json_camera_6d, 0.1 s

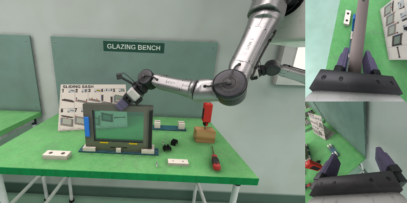R 575 -174 1056, -77 16 61, 59 -19 79, 94. L -145 17 736, -73 65 19, 2 -27 96, 39. Base. Camera 455, 4 -96 -26
{"right": {"position": [0.575, -0.174, 1.056], "rotation": [-0.241, -0.969, -0.057, 0.587, -0.193, 0.787], "gripper": 0.094}, "left": {"position": [-0.145, 0.017, 0.736], "rotation": [-0.679, -0.711, -0.183, 0.019, -0.265, 0.964], "gripper": 0.039}, "base": [0.000, 0.000, 0.000]}

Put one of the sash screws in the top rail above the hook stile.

{"right": {"position": [0.575, -0.174, 1.056], "rotation": [-0.241, -0.969, -0.057, 0.587, -0.193, 0.787], "gripper": 0.094}, "left": {"position": [-0.145, 0.012, 0.734], "rotation": [-0.678, -0.713, -0.181, 0.019, -0.263, 0.965], "gripper": 0.045}, "base": [0.000, 0.000, 0.000]}
